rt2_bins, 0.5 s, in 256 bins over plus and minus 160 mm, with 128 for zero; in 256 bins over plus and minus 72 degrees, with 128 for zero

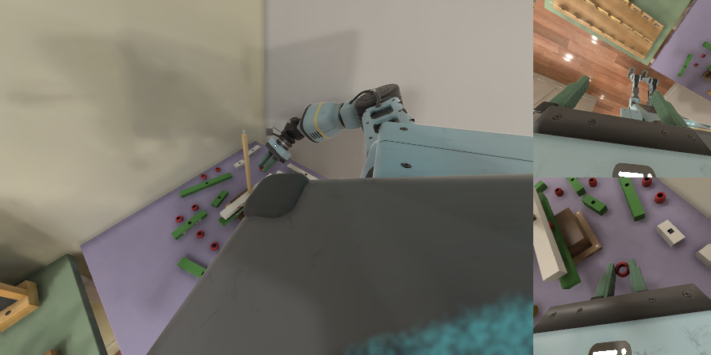R 427 -571 46, 43 58 -70, 81 -59 0, 24. L 372 344 548, 0 0 -100, 0 -100 0, 110. Base. Head -63 45. Camera 152 -73 551, 32 -63 -71, -89 -46 0

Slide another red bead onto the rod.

0 128 164 224 128 127 123 227 128 128 128 128 128 128 0 128 128 128 128 128
